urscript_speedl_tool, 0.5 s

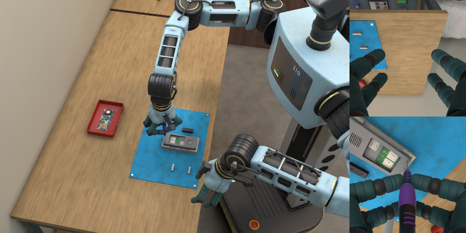R -40 1059 771, 0 100 0, -91 0 -42, 3, tips 18 -10 107, 19 9 107, -19 5 109, -19 -5 109. L 78 957 497, -34 94 7, -19 0 -98, 58, tips 19 37 131, 19 -36 131, -19 -37 131, -19 36 131. Base. Camera 1135, 0 79 62, 100 0 0

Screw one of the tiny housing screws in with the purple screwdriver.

speedl(in_tool([0.019, -0.031, 0.000, 0.00, -0.02, 2.19]), a=5) # right
rq_move(255) # right
set_thumb([0.000, 0.000, 0.000]) # right
set_index([0.000, 0.000, 0.000]) # right
set_middle([0.000, 0.000, 0.000]) # right
set_ring([0.000, 0.000, 0.000]) # right
speedl(in_tool([0.000, 0.000, 0.000, 0.00, 0.00, 0.00]), a=5) # left
rq_move(123) # left
set_thumb([0.000, 0.000, 0.000]) # left
set_index([0.000, 0.000, 0.000]) # left
set_middle([0.000, 0.000, 0.000]) # left
set_ring([0.000, 0.000, 0.000]) # left
set_base([0.000, 0.000, 0.000])
